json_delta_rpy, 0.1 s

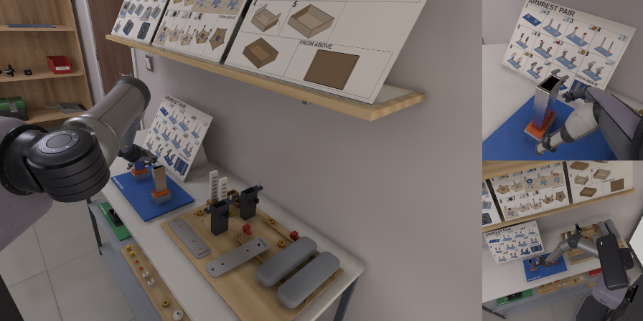R 627 15 90, 34 39 -85, 75 -66 0, 81, tips 12 -10 103, 19 89 104, 5 90 106, -8 34 55. Base. Camera -299 -484 655, 88 9 -47, 13 -99 5

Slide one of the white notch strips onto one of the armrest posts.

{"arm": {"position": {"x": -4.1, "y": -12.7, "z": 3.9}, "rotation": {"roll": -0.4, "pitch": 0.6, "yaw": -3.0}, "grip": 0.81, "thumb": {"thumb_x": 0.0, "thumb_y": 8.0, "thumb_z": 0.0}, "index": {"index_x": 0.0, "index_y": -8.0, "index_z": 0.0}, "middle": {"middle_x": 0.0, "middle_y": -7.4, "middle_z": 0.0}}}
